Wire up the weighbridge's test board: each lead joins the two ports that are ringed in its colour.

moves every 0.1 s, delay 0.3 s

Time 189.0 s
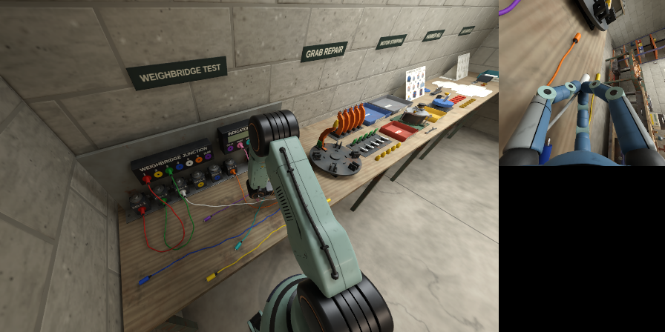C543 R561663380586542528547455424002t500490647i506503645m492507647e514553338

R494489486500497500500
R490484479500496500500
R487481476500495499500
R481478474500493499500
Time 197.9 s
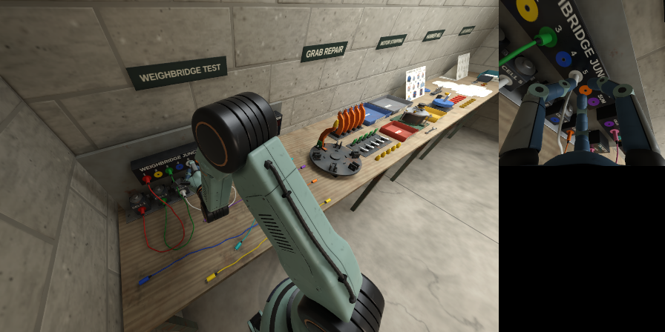C543 R441621374448512584570450551021t500481647i516509647m484510646e496530304

R509499484490511495500
R506504495491515496500
R508507502492517497500
R514509503493518498500
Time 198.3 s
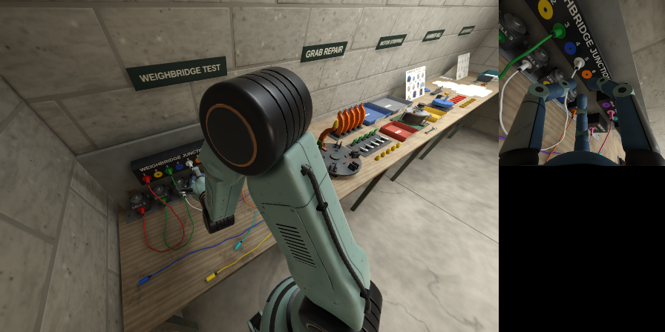C543 R449619362456527586571452551022t500481647i516509647m483510646e503521293

R521511501494518498500
R529513499494518499500
R536515498495519499500
R541516496496519500500
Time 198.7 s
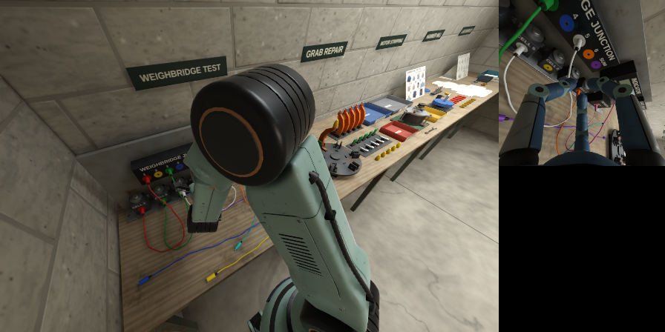C543 R454623363477536590580454539022t500481647i516509647m483510646e502521290

R544517495496519500500
R545517495496519500500
R545518495496519500500
R545519496496519500500
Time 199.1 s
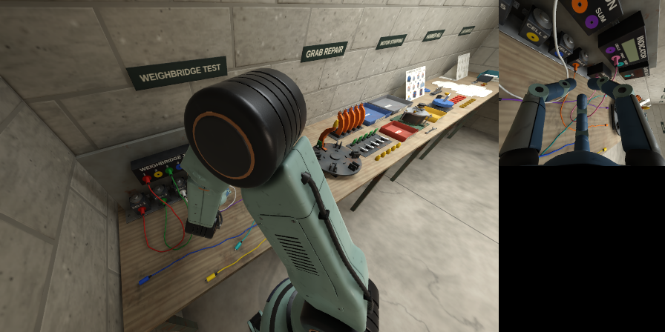C543 R471629361502542591587455519022t500481647i516509647m483510646e500522291

R546521496496519501500
R545522496496519501500
R545522496497519501500
R546524496497519502500
